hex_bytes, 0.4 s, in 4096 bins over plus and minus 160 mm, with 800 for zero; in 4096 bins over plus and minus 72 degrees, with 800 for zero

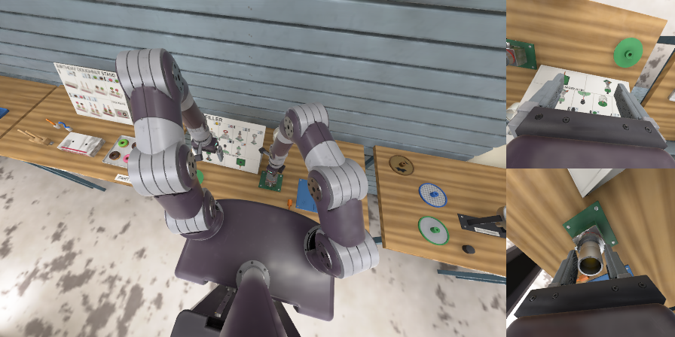R 105 807 371, 0 100 0, 55 0 83, 49. L -196 671 399, 0 100 0, -97 0 23, 94. Base. Camera 1688, 0 90 45, 100 0 0

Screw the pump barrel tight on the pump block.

8038057F87FF7FC3577A5800800800800800800000800800800
